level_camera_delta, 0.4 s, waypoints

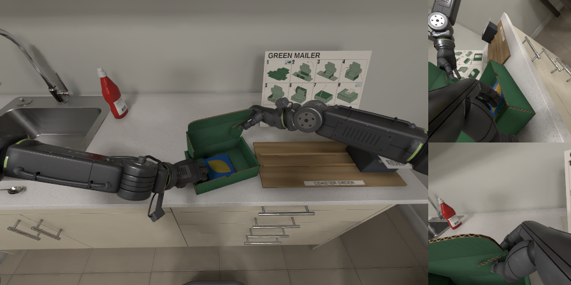R 79 377 421, -82 55 -12, -10 7 99, 2, tips 8 30 104, 16 41 101, 3 48 104, -9 53 101, -23 45 92. L -66 471 271, -4 93 35, -93 10 -36, 55, tips 13 -6 104, 18 -73 106, 4 -73 105, -11 -74 102, -23 -75 92. Base. Head 0 48. Camera 1450, 0 74 67, 100 0 0

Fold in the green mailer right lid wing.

R500499500499500500498t516533482i501488494m500494498r499494498l500500500 L479517502494508501499t500500500i500500500m500500500r500500500l500500500 B500500500
